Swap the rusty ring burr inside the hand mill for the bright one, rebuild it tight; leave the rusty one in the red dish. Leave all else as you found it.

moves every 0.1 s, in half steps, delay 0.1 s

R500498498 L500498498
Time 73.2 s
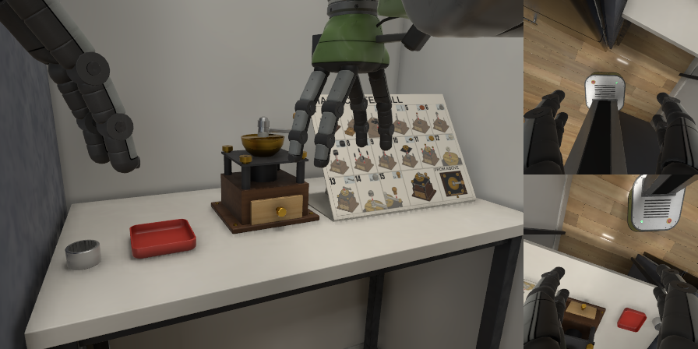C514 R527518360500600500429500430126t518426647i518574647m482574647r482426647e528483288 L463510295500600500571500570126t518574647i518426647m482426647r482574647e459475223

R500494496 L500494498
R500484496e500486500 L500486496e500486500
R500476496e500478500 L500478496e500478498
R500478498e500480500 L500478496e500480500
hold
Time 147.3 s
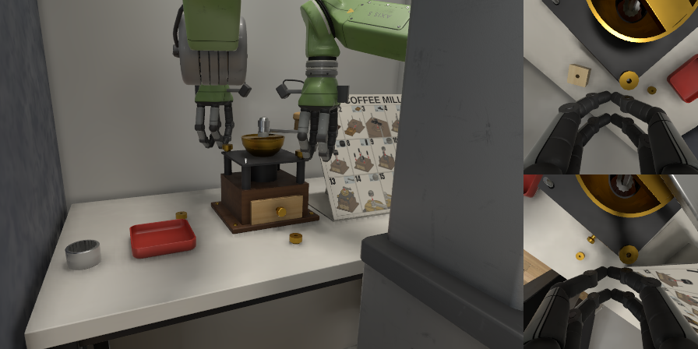C514 R528534422500600500542500591000t518489644i518502643m482506643r482494643e584481370 L473534458500600500461500408000t518507645i518493646m482494646r482507646e483488383

Rt500503499i500494497m500494497r500506497
Rt500496502i500504502m500504502r500497502
Rr500497502
Lt500498500
Rt500507497i500491496m500490496r500510495
Rt500516492i500479488m500478488r500522487
Rt500519490i500475484m500474484r500526484
Rt500513494i500482489m500481489r500519489
Rt500505497i500492495m500490495r500510495
Rt500498501i500502501m500500501r500500501
Rt500496501i500505502m500503502r500497502
hold
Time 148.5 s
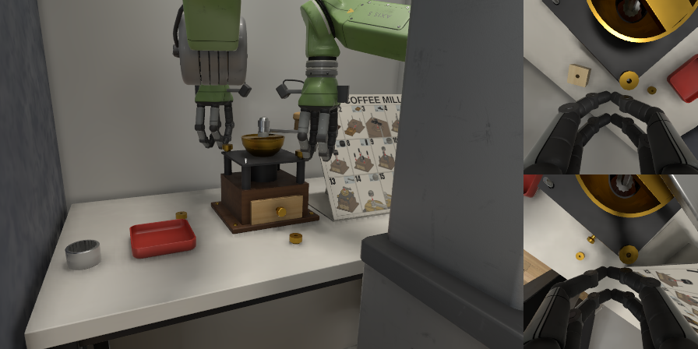C514 R528534422500600500542500591000t518488645i518502644m482507644r482494644e584481369 L473534458500600500461500408000t518506645i518493647m482494646r482507646e483488383

Rt500504498i500496498m500495497r500505497
Rt500514494i500482490m500482490r500518490
Rt500520490i500474483m500474483r500526483
Rt500512494i500482489m500482489r500518489
Rt500505498i500492496m500492496r500508496
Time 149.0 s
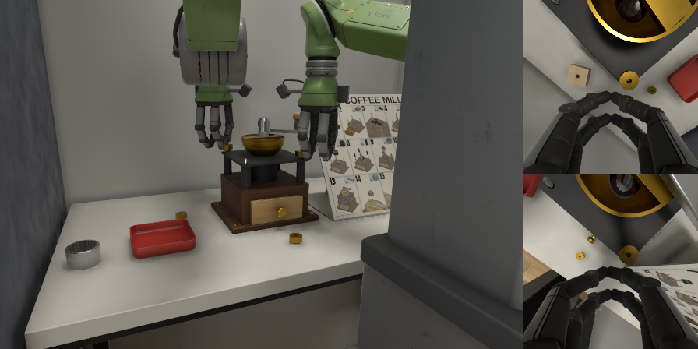C514 R528534422500600500542500591000t518490644i518501643m482506643r482495643e584481369 L473534458500600500461500408000t518506645i518493647m482494646r482507646e483488383

Rt500497501i500502501m500502501r500498501
Rt500496501i500504502m500503502r500497502
hold
Rt500504499i500495498m500495498r500505498 Lt500499499
Rt500513495i500482490m500482490r500518490
Rt500520490i500474483m500474483r500526483
R494498499t500515492i500479486m500479486r500521486 L505498499r500496499
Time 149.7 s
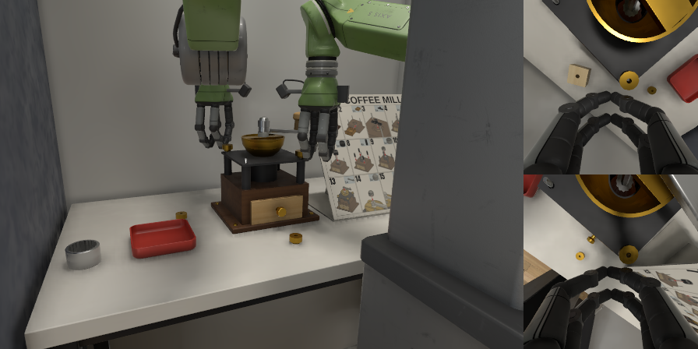C514 R528534422500600500542500591000t518490644i518501643m482505643r482495643e584481369 L473534458500600500461500408000t518506645i518493647m482494646r482507646e483488383

R482498498t500508496i500488493m500488494r500512494 L517500499
R485500509t500500499i500498499m500498500r500502500 L517500487m500503499
R503500533t500496501i500504502m500504502r500496502 L500500462r500496498
R521498553 L482498442
R529498567i500508503 L476502429t501496498i500515493m500513493r500487493
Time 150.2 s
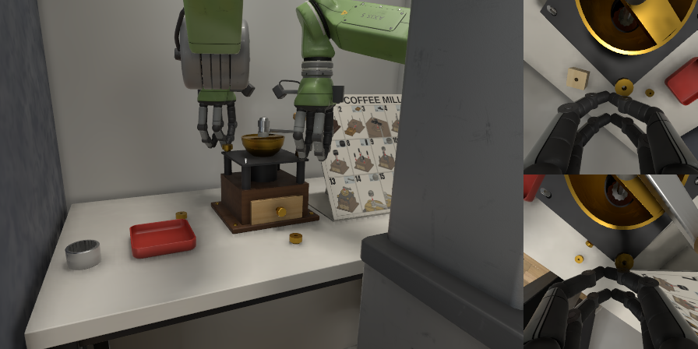C514 R528533427500600499542501591000t518483646i518493639m482508644r482492644e581481372 L473533453499600501461501408000t517503643i518491647m482494646r482507646e484491379

R527500556i500513506m500499500r500501500 L477506446t501489494i500527485m500524486r500476486
R519502523m500498500r500502500 L485508486t501484490i500535478m500529481r500470481
R504502474t500512496i500496498m500487495r500513495 L494502536i500531480
R485500437t500518492i500480488m500477488r500523488 L515500568t500484491m500529482
R470500430t500519490i500475483m500472483r500528483 L530498565
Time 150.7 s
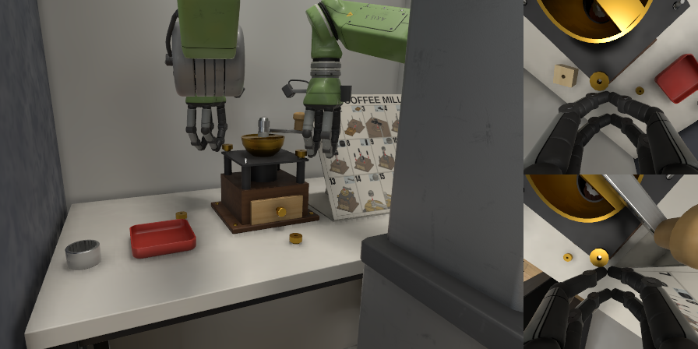C514 R530534427500600500542500591000t518490644i518501643m482506644r482495644e582481371 L471534453500600500461500408000t518502643i518493646m482495645r482505645e482490380

R466498456i500477485m500473484 L534496537t500484491i500531480r500470482
R478498494t500517492i500477485m500473484r500527484 L520496498
R502498532 L497498463t500489494i500524486m500522487r500477487
R521498553t500512495i500484491m500480489r500520489 L478500440t500496498i500514493m500513494r500487493
R528498569t500506497i500496498m500489495r500511495 L473502432t500504502i500504498m500503499r500497499
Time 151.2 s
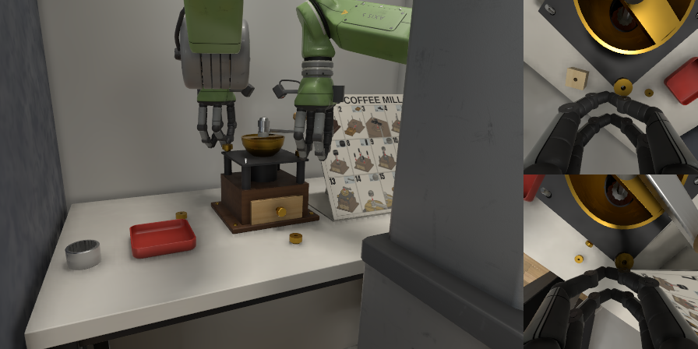C514 R528533426500600499542501591000t518487645i518497641m482505644r482495644e581481372 L473533452499600501461501408000t517500642i518493646m482495645r482505646e483491379

R524500557t501500500i500507503m500499500r500501500 L477506449t501506502i500503499m500502499r500498499
R517500518t500501500i500504502m500495499r500505499 L485506491t501498499i500513494m500512494r500487494
R504500470t501511495i500490495m500483491r500517491 L496500533t500487493i500525485m500524485r500475485
R484500434t500520490i500478485m500472482r500528482 L517498564t500482490i500530481m500530481r500470480
R470498430t500519490i500477485m500472482r500529482 L531496564t500482490
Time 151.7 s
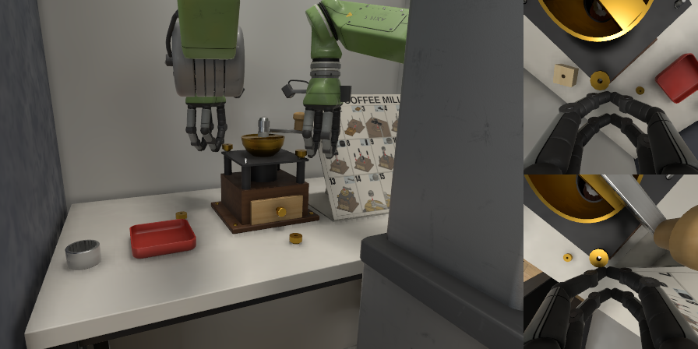C514 R530534427500600500542500591000t518489645i518500643m482505644r482495645e582481371 L470534453500600500461500408000t518504643i518494646m482495645r482505645e482490380

R468498457m500472483 L533496539
R479498496t500519490 L519498500i500530481
R502500532 L497500463t500488494i500523487m500522488r500477487
R521500553t500513493i500484491m500479488r500521488 L480500441t500495498i500513493m500513494r500487494
R529498567t500508496i500497498m500489494r500511494 L473500432t500503501i500503498m500502499r500498499
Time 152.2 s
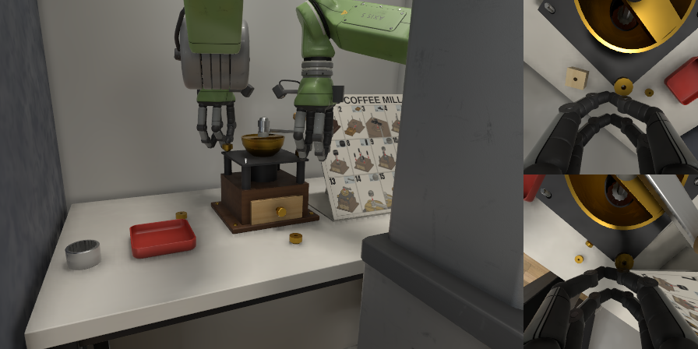C514 R528533426500600499542501591000t518486646i518495641m482505645r482495645e581481372 L473533452499600501461500408000t518502643i518495646m482495645r482505645e483491379

R526500558t500502500i500509504m500499500r500501500 L476504450t501505501i500501499m500502499r500498499
R517500518t500499501i500509504m500499500r500501500 L485504491t501497498i500512494m500513494r500487493
R505500473t501507497i500497498m500489494r500511494 L498500534t500487493i500524486m500524486r500475485
R485500437t500516492i500482489m500477486r500523486 L517500564t500482490i500529481m500530481r500470481
R470500430t500519490i500475484m500471482r500529482 L531496564
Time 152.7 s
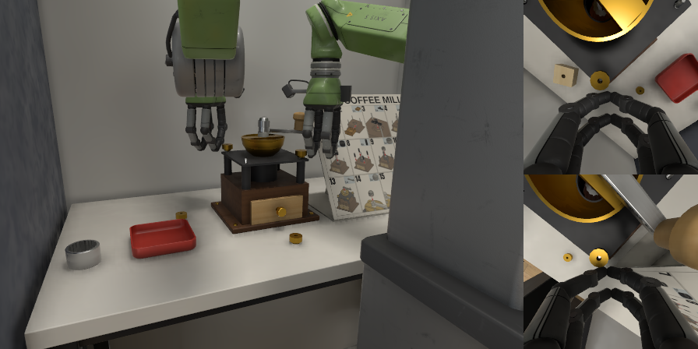C514 R530534427500600500542500591000t518490645i518501643m482505644r482495645e582481371 L470534453500600499461500408000t518504643i518494646m482495645r482505645e482490380

R469498455 L534496537t500482491
R481498493t500518491 L521496501i500530482m500529482r500470482
R505498531 L497500463t500488494i500523487m500522487r500477487
R521500553t500513494i500484491m500479489r500521489 L479498443t500495498i500513494m500513494r500487494
R529498564t500507497i500495498m500489495r500511495 L472502431t500504501i500503498m500502499r500497499
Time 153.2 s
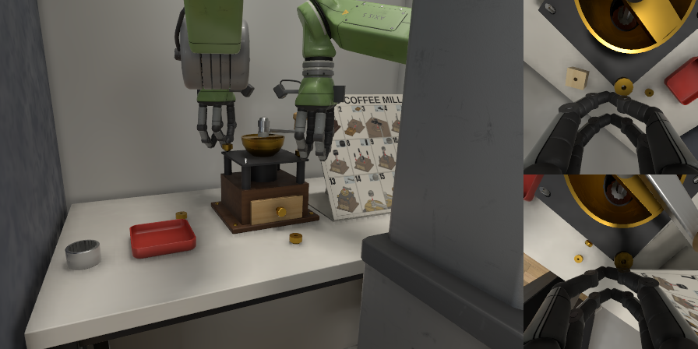C514 R529534427500600499542501591000t518488645i518498642m482505644r482495645e581481372 L473533452499600500461500408000t518503644i518493647m482495645r482505646e483491379

R524500552t500500499i500506503m500499500r500501500 L477502449i500503499m500502499r500498499
R517498515t501502499i500503501m500495498r500505498 L486502489t500495497i500514493m500513493r500487493
R503500472t501511495i500490494m500483491r500518491 L499500532t500485492i500525485m500525485r500476485
R483498436t500520490i500477485m500472482r500528482 L517498564t500481490i500529481m500530481r500470481
R470498430i500477485m500471482r500529482 L527498563t500481490i500529481
